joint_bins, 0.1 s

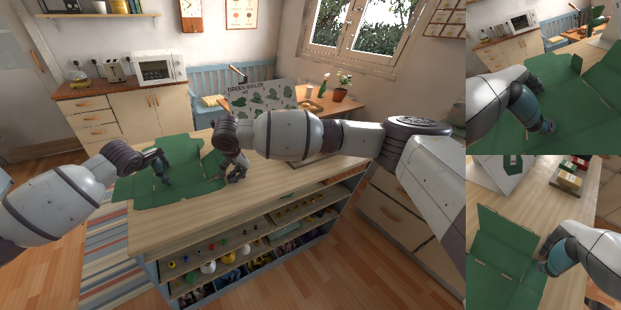R joints 103 46 -88 108 64 -93 152, 718 -178 26, 16 41 -90, 8 -91 -40, 14, tips 22 41 153, 30 76 155, 6 74 154. L joints 82 37 -64 99 40 -62 65, 822 51 25, 5 -32 -95, -100 -2 -5, 83, tips 22 -6 153, 30 -109 155, 6 -109 153. Torso joints 459. Base. Head -19 38. Camera 206 -28 550, 75 -26 -61, -33 -95 0

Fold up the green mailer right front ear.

128 128 128 128 128 128 128 32 128 128 128 128 128 128 128 128 128 128 128 128 128 128 128 128 176 128 128 128 128 128 128 128 128 128 128 128 128 128 128 128
